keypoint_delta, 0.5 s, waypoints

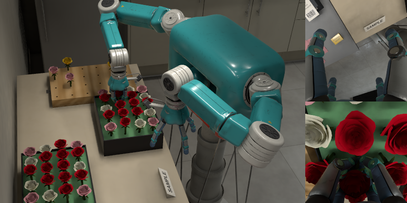R -107 1185 1549, -2 100 2, -54 1 -84, 0, tips 0 -7 124, 7 0 123, 0 7 124, -8 0 124. L 94 954 1071, 0 100 0, -49 0 87, 126, tips 0 73 123, 73 0 123, 0 -73 123, -73 0 123. Base. Camera 1259, 2 61 79, 100 -3 0

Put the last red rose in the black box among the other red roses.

R502521501497499496502499503t499514491i484500490m498480487r520500487 L500500500 B500500500
